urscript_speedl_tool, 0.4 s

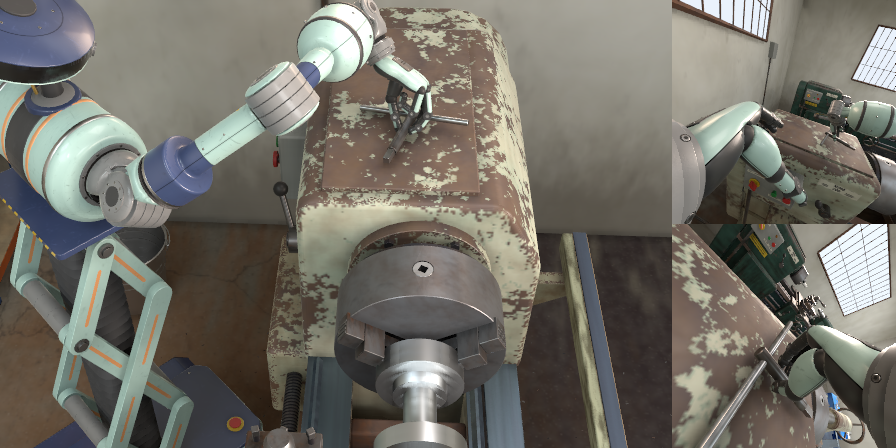R 121 1078 1343, -5 92 -38, 95 -8 -32, 12, tips 17 30 124, 24 57 125, 7 57 125, -10 43 55. L -295 883 1584, 47 65 -59, -84 12 -53, 96, tips 15 12 123, 21 -106 124, 4 -106 125, -13 -107 122. Camera 1101, -1 71 71, 100 1 0

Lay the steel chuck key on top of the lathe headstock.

speedl(in_tool([0.006, -0.003, 0.015, 0.00, 0.00, 0.00]), a=5) # right
rq_move(255) # right
set_thumb([-0.005, 0.000, 0.000]) # right
set_index([0.000, 0.000, 0.000]) # right
set_middle([0.000, 0.000, 0.000]) # right
set_ring([0.000, 0.000, 0.000]) # right
speedl(in_tool([0.000, 0.000, 0.000, 0.00, 0.00, 0.00]), a=5) # left
rq_move(0) # left
set_thumb([0.000, 0.000, 0.000]) # left
set_index([0.000, 0.000, 0.000]) # left
set_middle([0.000, 0.000, 0.000]) # left
set_ring([0.000, 0.000, 0.000]) # left
